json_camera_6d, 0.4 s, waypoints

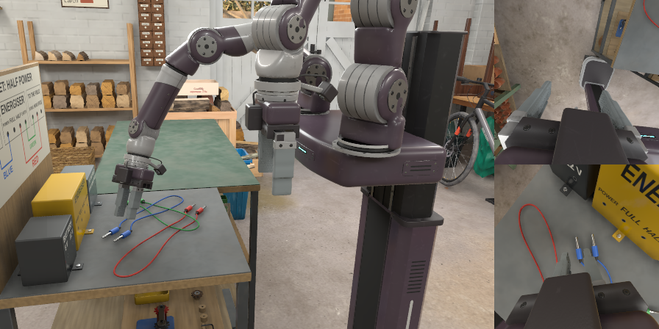R -318 127 1043, -20 98 -8, -90 -14 41, 28. L 43 17 644, -2 95 31, -17 -31 94, 94. Base. Camera 517, 2 -95 -31
{"right": {"position": [-0.318, 0.127, 1.043], "rotation": [-0.392, -0.155, -0.907, -0.899, -0.145, 0.413], "gripper": 0.028}, "left": {"position": [0.043, 0.017, 0.644], "rotation": [-0.985, 0.035, -0.170, -0.172, -0.309, 0.935], "gripper": 0.094}, "base": [0.000, 0.000, 0.000]}

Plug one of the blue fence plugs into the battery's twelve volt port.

{"right": {"position": [-0.319, 0.174, 1.063], "rotation": [-0.392, -0.155, -0.907, -0.899, -0.145, 0.413], "gripper": 0.028}, "left": {"position": [0.042, 0.018, 0.643], "rotation": [-0.985, 0.035, -0.169, -0.172, -0.310, 0.935], "gripper": 0.094}, "base": [0.000, 0.000, 0.000]}
